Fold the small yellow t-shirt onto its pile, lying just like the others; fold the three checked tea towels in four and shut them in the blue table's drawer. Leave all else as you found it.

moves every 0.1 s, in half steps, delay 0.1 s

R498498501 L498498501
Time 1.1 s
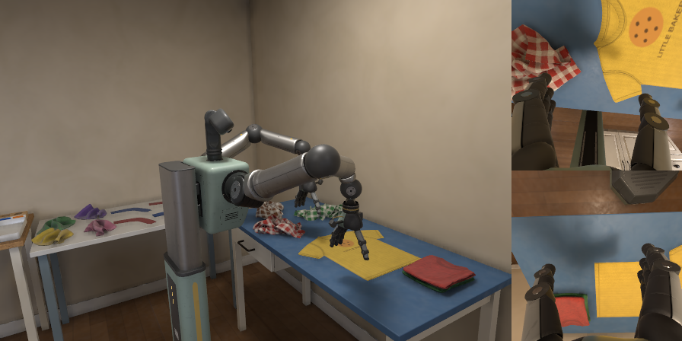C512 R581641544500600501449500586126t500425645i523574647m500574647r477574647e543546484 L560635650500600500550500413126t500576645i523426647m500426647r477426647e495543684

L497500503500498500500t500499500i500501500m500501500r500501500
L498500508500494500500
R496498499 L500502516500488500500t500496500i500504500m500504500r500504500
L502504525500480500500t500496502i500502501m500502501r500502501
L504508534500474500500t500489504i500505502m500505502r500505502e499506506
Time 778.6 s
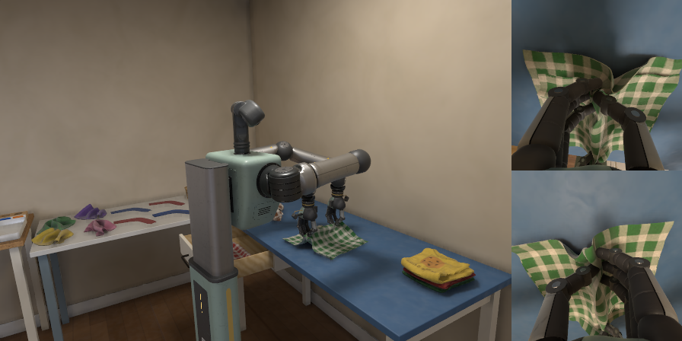C512 R556662634500600505441496581000t500496641i523507644m500514646r477507644e596561576 L598662665496600501558503419001t500503642i523499643m500484647r477494645e530563667

R498486500e498488500 L496484499
Re498496501
R498496500
hold
hold
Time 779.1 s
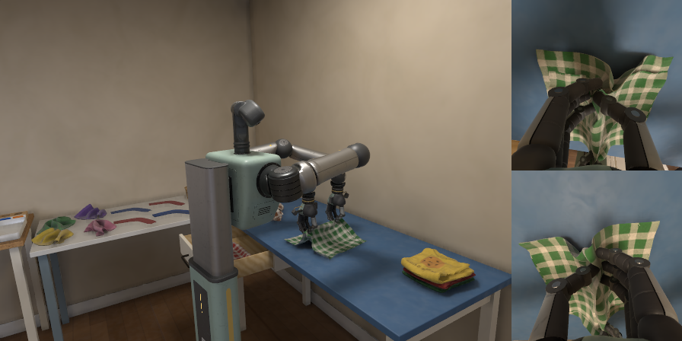C512 R556659634500600505441496581000t500496641i523507644m500514646r477507644e596559576 L598659665496600501558504419001t500503642i523499643m500484647r477494645e530562667

hold
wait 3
R499492498 L496490499
R499480498 L496480499
R496464499e492464498 L498462500
R496450499499500498500e486444499 L499448498499500498500
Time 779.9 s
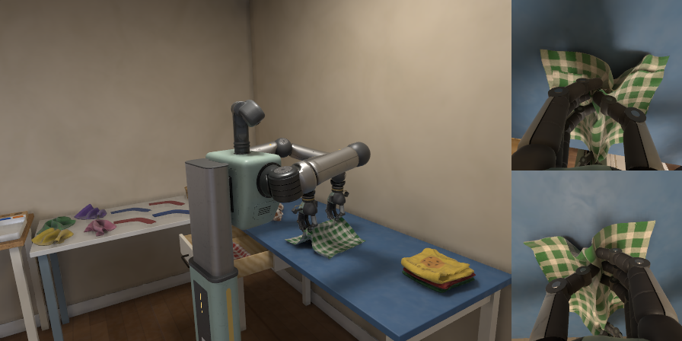C512 R556655634500600505441496581000t500496641i523507644m500514646r477507644e595555575 L598655665495600501558504419001t500503642i523499643m500484647r477494645e529560667

R496436499e484444496 L498436500
R494434499496500499500e490454491 L496434501498500500500
R496436499e486452491 L498436500
R498438500e479442491 L498438500498500500500e493464488
R498444500498498500500e479448491 L499444498499496498500e492464490
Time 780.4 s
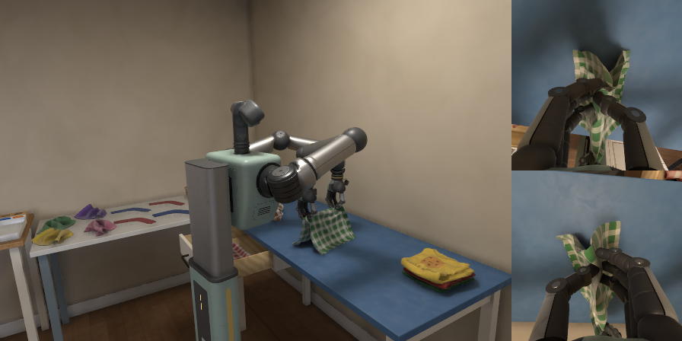C512 R556639634501600503441498581000t500496641i523507644m500514646r477507645e591540573 L598638665497600499558501419001t500503642i523499643m500484647r477494645e526549667

R499448498499494498500 L496446501499492498500e494470492
R502452492499482498500 L488452506498482500500e490474498
R509454486498472500500 L483454512500472500500e487470503
R515456479500468502500 L476458517500466500500e479468511
R520458474500466500500 L468460521500466500500e473468518
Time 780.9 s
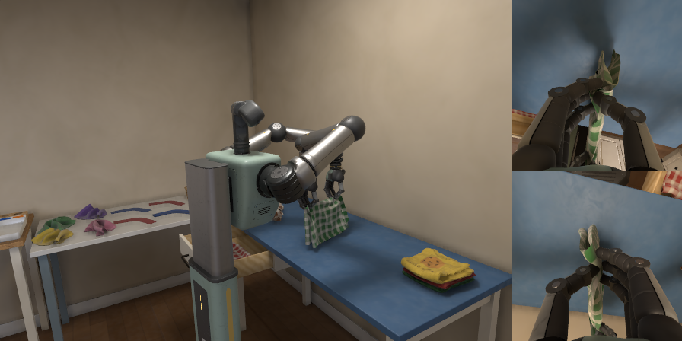C512 R558626631501600502427500569000t500496641i523507644m500514646r477507644e589530566 L595626667498600498573500432001t500503642i523499643m500484647r477494645e522540669

R523464471500464500500 L464462522500466500500e472474524
R523468471500466500500 L462466522500466500500e472476524
R522474474498466500500 L465474517500466500500e472478522
R523480479499466498500 L467480511500466500500e475484521
R521484482500466498500 L470484507500464500500e475486519
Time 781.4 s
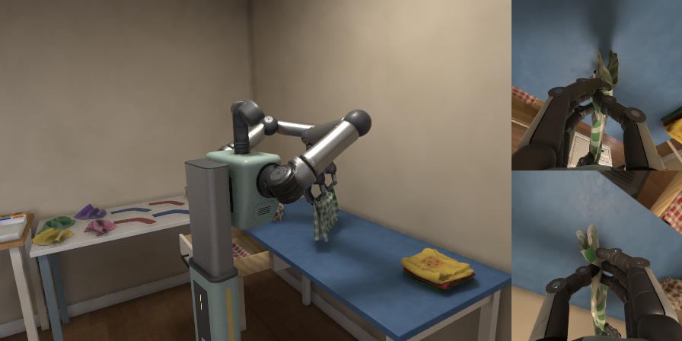C512 R565618624501600503409500542000t500496641i523508644m500514646r477507644e590525556 L587618672499600498591500458001t500503642i523499643m500484647r477494645e512532676

R520488484500466498500 L470488503500464498500e475486519
R520490486499466498500 L471490501500466498500e475490521
R521490489499466498500 L469490499500466498500
R523490491500466498500 L467490499500466498500
R523490491500466498500 L468492497500466498500e472494522
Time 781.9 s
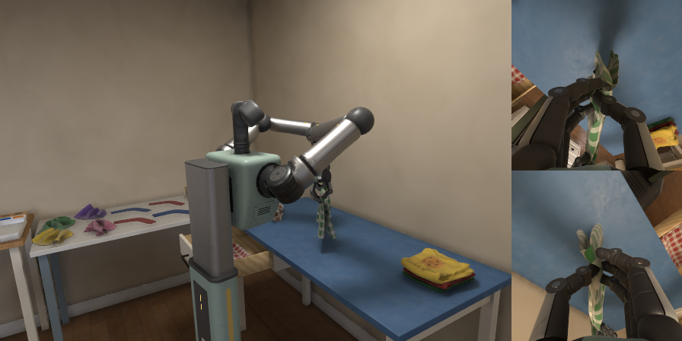C512 R571615621502600503401502510000t500496641i523507644m500514646r477507644e590523550 L579615672502600498599498489001t500503642i523499643m500484647r477494645e504529683

R522492493501468496500 L466492494500466498500e472486514
R524492493501468496500 L465492492500466498500e472490516
R526492494500466498500 L463492489500466498500i500503499e473498520
R526492496500466498500 L463492489500466498500e473500520
R527494498499466496500 L464494487499466498500e472494514
